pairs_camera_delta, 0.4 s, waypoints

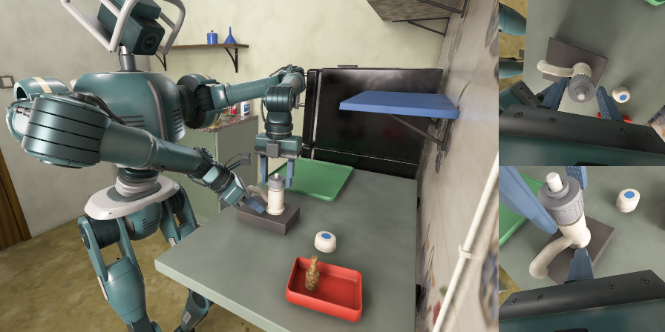R 28 113 705, 71 58 40, 23 34 -91, 0. L 72 38 690, 0 93 36, 91 14 -38, 56. Base. Camera 1308, 0 -93 -36

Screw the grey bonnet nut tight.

R: position x=-2 y=+15 z=+5 rotation rx=-0.2 ry=-0.6 rz=+2.0 grip=+1 | L: position x=+1 y=+1 z=+0 rotation rx=-0.1 ry=-48.9 rz=-18.5 | base forward=+0 left=+0 turn_left=+0.0
